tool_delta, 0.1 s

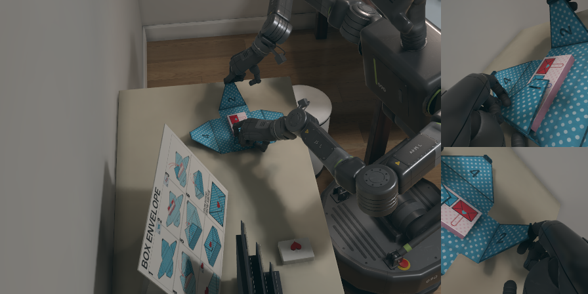R 26 1307 1473, -3 100 3, -97 -2 -25, 25, tips 16 19 106, 16 75 108, 6 43 74, -9 40 66, -21 39 60. L 36 1338 1258, -30 95 12, 88 32 -36, 23, tips 15 -21 106, 17 -75 105, 7 -44 67, -10 -42 60, -21 -40 54. Camera 1352, -2 73 68, 100 3 0

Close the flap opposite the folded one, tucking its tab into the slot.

R525500504501505500499t500500500i500500500m500500500l500500500 L501504507498500500497t501498500i500502502m500500500r500500500l500500500
